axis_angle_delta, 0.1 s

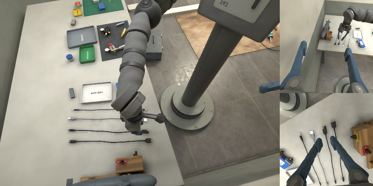R 671 -7 74, -4 7 -100, 76 64 1, 26. L 467 284 370, 76 -41 -51, -53 -84 -11, 124. Camera 789 138 713, -33 -35 -88, -69 73 -3

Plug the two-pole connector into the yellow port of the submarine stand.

right position: 0.2 0.0 -1.4; rotation: -0.72 -0.23 0.65 1.9
left position: 0.0 0.0 0.0; rotation: -0.56 -0.46 -0.69 0.1
